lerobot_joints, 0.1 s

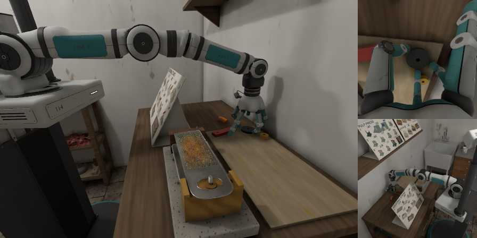R joints -14 81 29 2 67 47, 799 192 29, 4 5 -100, 83 -56 0, 63, tips 0 -39 147, 109 -35 133, 24 32 147, -23 32 147, -113 -37 129. Torso joints 701. Base. Camera 560 -467 361, -9 91 -40, 100 8 -6
{"j1.pos": -13.8, "j2.pos": 81.3, "j3.pos": 28.6, "j4.pos": 2.4, "j5.pos": 67.3, "j6.pos": 46.7, "grip.pos": 40, "thumb_x.pos": 0.0, "thumb_y.pos": -39.3, "thumb_z.pos": 146.6, "index_x.pos": 109.3, "index_y.pos": -35.2, "index_z.pos": 132.6, "middle_x.pos": 23.5, "middle_y.pos": 32.2, "middle_z.pos": 147.1, "ring_x.pos": -22.7, "ring_y.pos": 31.7, "ring_z.pos": 146.9, "little_x.pos": -112.8, "little_y.pos": -36.6, "little_z.pos": 129.2, "t1.pos": 700.6, "forward.pos": 0.0, "left.pos": 0.0, "turn_left.pos": 0.0}

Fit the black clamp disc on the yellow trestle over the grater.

{"j1.pos": -13.8, "j2.pos": 81.7, "j3.pos": 28.1, "j4.pos": 2.4, "j5.pos": 67.2, "j6.pos": 46.7, "grip.pos": 34, "thumb_x.pos": 0.0, "thumb_y.pos": -34.9, "thumb_z.pos": 146.6, "index_x.pos": 112.4, "index_y.pos": -36.3, "index_z.pos": 129.4, "middle_x.pos": 19.9, "middle_y.pos": 27.1, "middle_z.pos": 147.0, "ring_x.pos": -19.9, "ring_y.pos": 26.8, "ring_z.pos": 146.9, "little_x.pos": -112.9, "little_y.pos": -36.6, "little_z.pos": 129.5, "t1.pos": 700.7, "forward.pos": 0.0, "left.pos": 0.0, "turn_left.pos": 0.0}
